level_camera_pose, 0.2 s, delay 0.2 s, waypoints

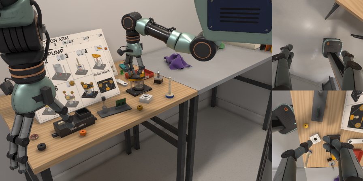R -25 430 1042, 0 100 0, -64 0 77, 27, tips 0 -23 146, 12 22 147, -12 22 147. L -205 321 420, 0 100 0, 45 0 89, 126, tips 0 75 145, 12 -74 147, -12 -74 147. Base. Camera 586, -2 45 90, 100 5 0
R494607511500600500436500577027t500500500i500500500m500500500 L449580355500600500545500589126t500500500i500500500m500500500 B500500500

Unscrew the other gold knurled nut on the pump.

R493607514500600500467500595027i500499500m500499500
